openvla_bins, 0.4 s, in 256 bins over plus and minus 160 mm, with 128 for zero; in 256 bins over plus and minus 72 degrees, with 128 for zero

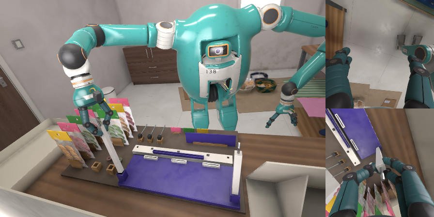R -201 68 539, 24 92 30, -66 38 -65, 0, tips 0 -12 144, 12 13 147, -12 -2 143. L 706 95 980, 17 84 52, -98 14 11, 126, tips 0 75 145, 12 -74 147, -12 -74 147. Base. Camera 1298, -18 -84 -52

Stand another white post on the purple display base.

129 131 126 131 127 129 0 128 128 128 128 127 127 128 129 129 128 128 128 128 128 128 255 128 128 128 128 128 128 128 128 128 128 128 128
